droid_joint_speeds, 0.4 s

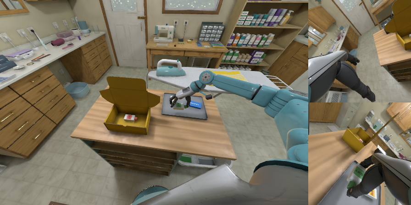R joints 59 65 -63 88 104 -58 -54, 482 -327 80, 0 0 -100, 43 90 0, 78, tips 15 2 125, 21 97 127, 4 92 125. L joints 23 75 9 127 73 -90 34, 409 387 286, 0 0 -100, -100 0 0, 96, tips 15 12 123, 21 -106 124, 4 -106 125. Torso joints 349. Base. Head -20 46. Camera 130 -27 556, 65 -24 -72, -34 -94 0

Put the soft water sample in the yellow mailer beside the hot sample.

[0.07, 0.19, -0.13, 0.67, -0.23, 0.19, 0.58, 0.34, -0.002, 0.001, -0.002, 0.000, 0.000, 0.000, 0.000, 0.000, 0.000, -0.02, -0.01, 0.03, 0.00, 0.00, -0.01, -0.01, 0.00, 0.000, 0.000, 0.000, 0.000, 0.000, 0.000, 0.000, 0.000, 0.000, 0.000, 0.000, 0.000, 0.000, 0.00, 0.00]
